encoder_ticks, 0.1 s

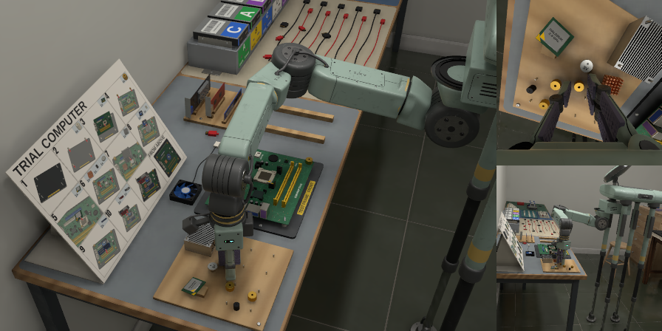R joints -1 100 -91 93 -80 88 70, 591 405 26, 0 0 -100, 40 -91 0, 28. Torso joints 601. Base. Camera 302 1089 936, 26 -71 -65, -94 -33 -1
2032,3191,1009,3101,1143,3054,2842,28,601,0,0,2048

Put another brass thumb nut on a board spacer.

2033,3189,1010,3103,1140,3054,2844,28,600,0,0,2048
